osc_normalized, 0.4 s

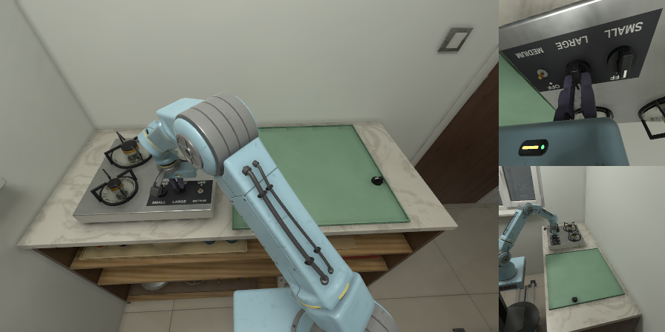R 485 395 968, -1 0 -100, 1 100 0, 10. Base. Camera 20 181 1542, 68 -4 -73, -5 -100 0

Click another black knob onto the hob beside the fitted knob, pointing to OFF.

[0.000, -0.003, -0.106, 0.000, 0.000, 0.000, 1.00, 0.000, 0.000, 0.000]
